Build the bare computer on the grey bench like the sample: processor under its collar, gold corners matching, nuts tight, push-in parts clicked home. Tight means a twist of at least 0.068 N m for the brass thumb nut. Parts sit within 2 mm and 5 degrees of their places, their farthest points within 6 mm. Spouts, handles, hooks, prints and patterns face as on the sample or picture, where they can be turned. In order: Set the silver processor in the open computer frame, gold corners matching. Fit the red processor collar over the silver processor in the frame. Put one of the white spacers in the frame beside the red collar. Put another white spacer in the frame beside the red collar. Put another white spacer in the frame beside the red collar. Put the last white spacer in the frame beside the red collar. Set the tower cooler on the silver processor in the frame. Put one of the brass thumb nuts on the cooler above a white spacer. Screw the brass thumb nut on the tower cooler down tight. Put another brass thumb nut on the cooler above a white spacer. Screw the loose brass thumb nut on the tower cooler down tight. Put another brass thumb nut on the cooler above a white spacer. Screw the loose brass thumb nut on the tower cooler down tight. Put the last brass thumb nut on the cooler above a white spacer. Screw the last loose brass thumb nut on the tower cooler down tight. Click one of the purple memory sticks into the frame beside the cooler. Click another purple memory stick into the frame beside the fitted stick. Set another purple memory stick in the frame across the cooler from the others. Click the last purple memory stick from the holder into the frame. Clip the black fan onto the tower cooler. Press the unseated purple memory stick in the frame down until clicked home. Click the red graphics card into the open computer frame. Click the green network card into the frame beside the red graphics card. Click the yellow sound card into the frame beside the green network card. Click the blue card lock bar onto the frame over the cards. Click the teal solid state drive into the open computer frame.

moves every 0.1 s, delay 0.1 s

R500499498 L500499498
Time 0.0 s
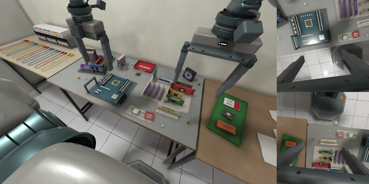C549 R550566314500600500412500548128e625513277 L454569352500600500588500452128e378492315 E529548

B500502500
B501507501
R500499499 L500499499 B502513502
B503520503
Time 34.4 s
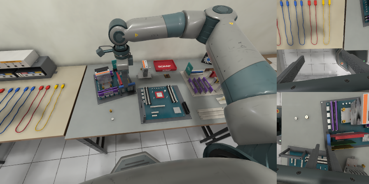C552 R485607354500600500490500599024e570536353 L361566297500600500597500523128e346501214 E488552

R536499561
R536499561
R536499561
R536500561
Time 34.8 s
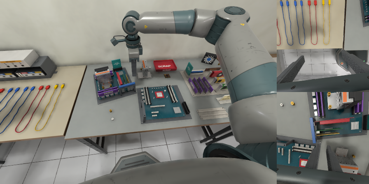C552 R497607374500600499489501599024e579537351 L361566297500600500597500523128e346501213 E488552

R536500561
R536499561
R536499561
R536499561
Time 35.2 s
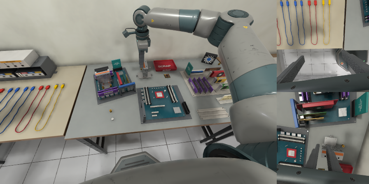C552 R508607394500600499490501599024e581539351 L361566297500600500597500523128e346501213 E488552

R536500561
R536500561
R535503559
R527519547
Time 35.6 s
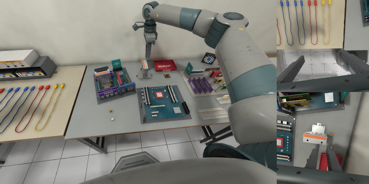C552 R519607414500600499490501599024e577541352 L361566297500600500597500523128e346501213 E488552

R519537532
R511554517
R505561507
R502559502
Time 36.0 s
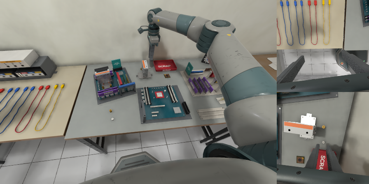C552 R524621422500600499490501599024e573549353 L361566297500600500597500523128e346501213 E488552

R501550499
R501532499
R501516499
hold
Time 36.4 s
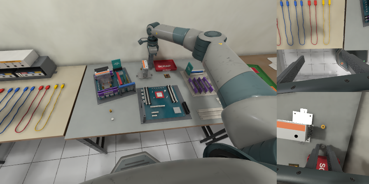C552 R524634422500600500490500599024e573556353 L361566297500600500597500523128e346501213 E488552

hold
hold
R501506499
R502512499
R502513499
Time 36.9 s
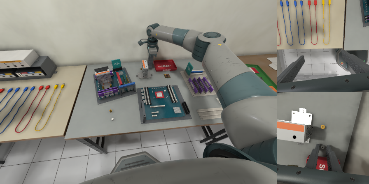C552 R524636422500600500490500599024e573557353 L361566297500600500597500523128e346501213 E488552

R502509499
R501504499
hold
hold
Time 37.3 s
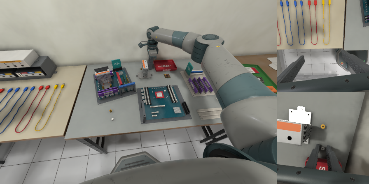C552 R524639422500600500490500599024e572558353 L361566297500600500597500523128e346501213 E488552

R501499499500500501476
hold
hold
hold
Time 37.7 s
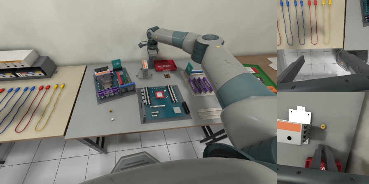C552 R524639422500600500490500599010e573559353 L361566297500600500597500523128e346501213 E488552

R501492499
R501479499
R501468491
R501464478e520477498 Le500498503
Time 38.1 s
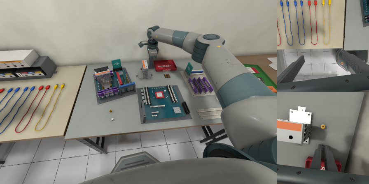C552 R524636422500600500490500599010e574556353 L361566297500600500597500523128e346501213 E488552

R501470462
R501481448
R501491438
R501498433
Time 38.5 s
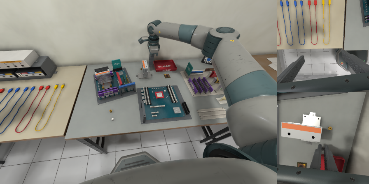C552 R524627411500600501490499599010e587550350 L361566297500600500597500523128e346501213 E488552

R500499431
R500499431
R500499431
R501500431e524497490
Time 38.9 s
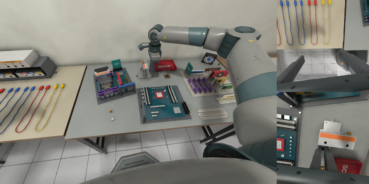C552 R523627389500600501490499599010e599549346 L361566297500600500597500523128e346501213 E488552

R501500431e520496491
R501500432
R500502438
R500506448
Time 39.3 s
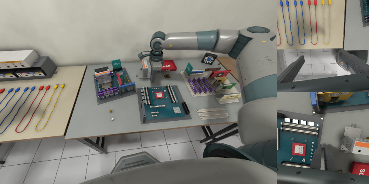C552 R523627368500600501490499599010e605548343 L361566297500600500597500523128e346501214 E488552

R500508463
R501507478
hold
hold
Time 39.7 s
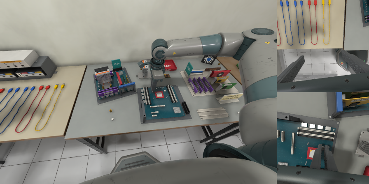C552 R523629357500600500490500599010e607549343 L361566297500600500597500523128e346501214 E488552

hold
hold
R500502499
R500505499
R500506499
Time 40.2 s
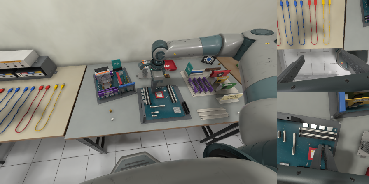C552 R523629356500600500490500599010e606550343 L361566297500600500597500523128e346501214 E488552

R501505500
R501503500
R501503499
R501503499
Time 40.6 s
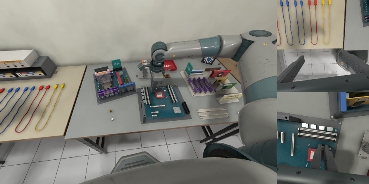C552 R523631356500600500490500599010e606551343 L361566297500600500597500523128e346501214 E488552

R501503499
hold
hold
hold
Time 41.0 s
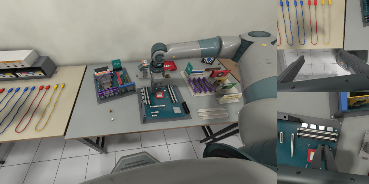C552 R523632356500600500490500599010e606551343 L361566297500600500597500523128e346501214 E488552

hold
R501505499
R501509499
R501511499
R501508500
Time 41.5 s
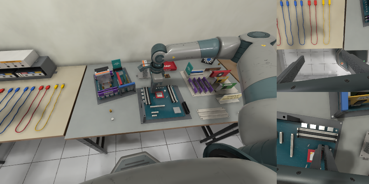C552 R523634356500600500490500599010e606553343 L361566297500600500597500523128e346501214 E488552

R501505500
R501503500500501500510
R501502499500501500508
hold
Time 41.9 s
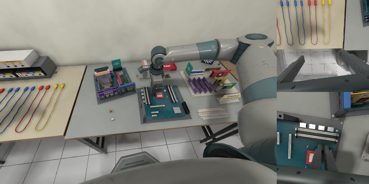C552 R523636356500600500490500600020e606554343 L361566297500600500597500523128e346501214 E488552

hold
R500499499
hold
hold
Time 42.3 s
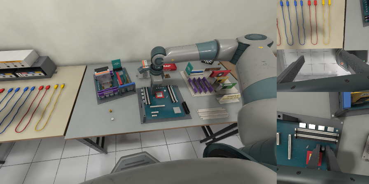C552 R523636356500600500491500600018e606554343 L361566297500600500597500523128e346501214 E488552

hold
hold
R501485499
R499471498e499482501 Le500499503
R493455493
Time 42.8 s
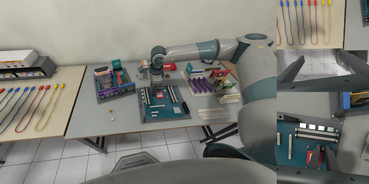C552 R523633356500600500491500600018e606552343 L361566297500600500597500523128e346501213 E488552

R485448487500500500507
R473452477
R463461469
R454475462e453482517
